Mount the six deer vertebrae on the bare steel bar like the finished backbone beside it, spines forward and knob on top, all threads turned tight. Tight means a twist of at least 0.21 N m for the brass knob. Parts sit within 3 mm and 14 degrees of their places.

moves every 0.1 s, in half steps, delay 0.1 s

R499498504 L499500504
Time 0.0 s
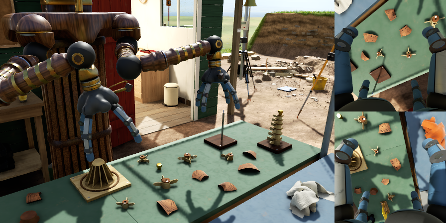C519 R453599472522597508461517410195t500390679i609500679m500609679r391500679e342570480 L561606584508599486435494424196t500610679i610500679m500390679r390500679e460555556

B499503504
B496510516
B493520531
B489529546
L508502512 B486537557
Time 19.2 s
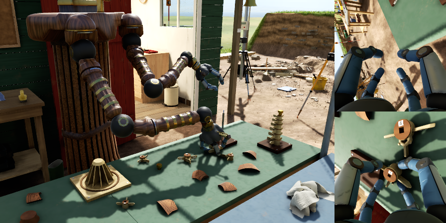C519 R571684625533585541407537498061t500460679i540500679m500540679r460500679e448625563 L586616724577564495451553430058t500539679i539500678m500461679r461500679e480601643

hold
Rt500503499i498500500m500498500r502500500
Rt500506499i496500500m500496500r504500500
Rt500505500r504500500
Rt500504500i496500500m500496500r504500500
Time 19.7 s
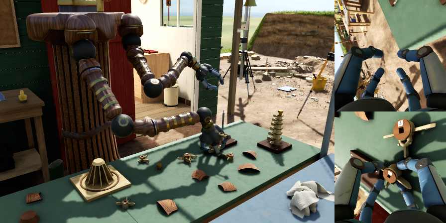C519 R571684625533585541407537498054t500464678i538500678m500538678r462500679e448625563 L586616724577564495451553430058t500539679i539500678m500461679r461500679e480601643

Rt500504500i496500500m500496500r505500500
Rt500504500i496500500m500496500r499500500
Rt500504500i501500500m500496500
Rt500504501i501500500m500496501
R499498503t500499500m500496500
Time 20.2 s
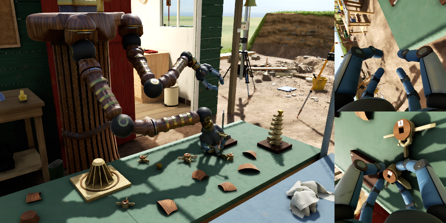C519 R571684625533585541407537498044t500470679i535500679m500533679r462500679e448625563 L586616724577564495451553430058t500539679i539500678m500461679r461500679e480601643

Rt500502499i495500499m500497499r505500499
Rt500506496i489500496m500492495r511500496
Rt500510495i485500494m500487493r515500494
hold
hold
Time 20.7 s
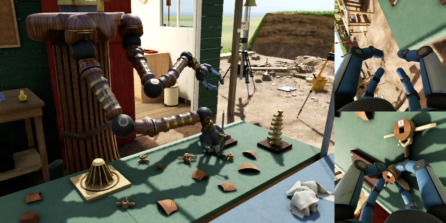C519 R571684625533585541407537498039t500472678i532500678m499530678r465500678e448625563 L586616724577564495451553430058t500539679i539500678m500461679r461500679e480601643

R498484501
R499468503502500499500t500507497
R500446506506500498500m502488495
R502430512509498495500r506500498
R508418523514496491500
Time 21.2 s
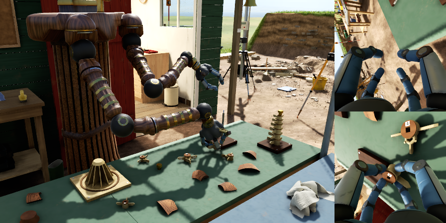C519 R571675626534583543408539499036t500473677i530499677m499529678r470500676e448624562 L586616724577564495451553430058t500539679i539500678m500461679r461500679e480601643

R511414532517494490500
R516412533518492491500
R519410529516492492500i490502496m503488494r505500498
R523408522511490496500
R523408517507490502500
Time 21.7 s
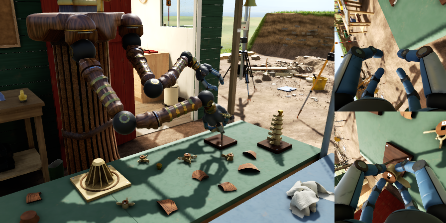C519 R576651634538573557411546499036t500473677i530499677m499529678r470500676e451620560 L586616724577564495451553430058t500539679i539500678m500461679r461500679e480601643

R522412532498490507500
R521418552491492510500
R519424565488494508500e580430529
R517432570486494509500e575434539
R516452569486496507500
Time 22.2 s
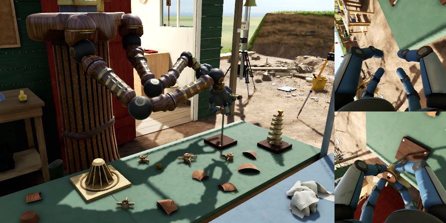C519 R582629646527578556408539490036t500473677i530499677m499529678r470500676e469602562 L586617724577564495451553430058t500539679i539500678m500461679r461500679e480601643

R515474560487496507500
R507498538491498505500i490503496m504488494
R503512514
R498512501
hold
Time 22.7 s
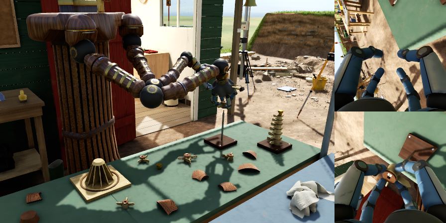C519 R585627656522584549407533485036t500473677i530500677m500529678r470501676e482592570 L586617724577564495451553430058t500539679i539500678m500461679r461500679e480601643

hold
hold
R498498501499500503500i489504495r504499498
R498498501498502507500
R498498501497504510500
